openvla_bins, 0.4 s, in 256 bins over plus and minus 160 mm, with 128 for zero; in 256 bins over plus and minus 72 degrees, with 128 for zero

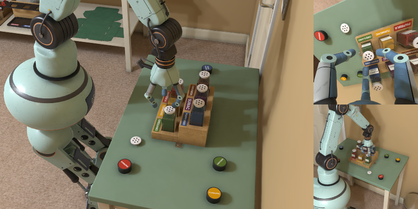R 26 -14 1205, 0 74 68, 87 -33 36, 56, tips 0 -36 146, 31 18 146, -31 18 146. Base. Camera 954, 0 -74 -67

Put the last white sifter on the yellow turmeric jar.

71 187 147 128 134 133 101 128 128 128 128 128 128 128 128 128 128 128 128
